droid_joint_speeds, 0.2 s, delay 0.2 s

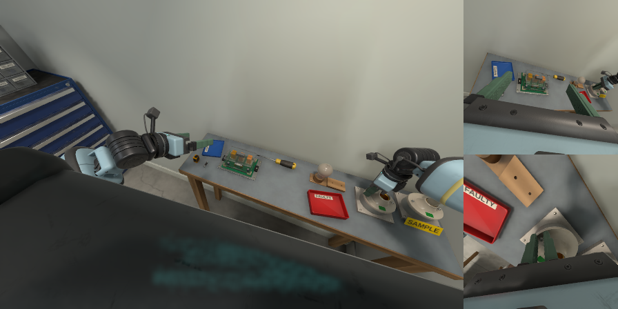R joints 77 46 -88 60 -95 73 -39, 529 -424 69, -1 0 -100, 81 -59 -1, 13. L joints 9 56 -8 140 38 -52 -136, 419 246 280, 80 -39 -44, -30 -91 27, 110. Torso joints 519. Base. Camera 84 22 640, 63 19 -75, 29 -96 0

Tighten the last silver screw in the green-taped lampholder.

[-0.03, 0.06, 0.01, 0.08, 0.00, -0.04, -2.16, 0.88, 0.00, 0.00, 0.00, 0.01, 0.00, -0.01, 0.00, 0.00, -0.001, 0.000, 0.000, 0.00]
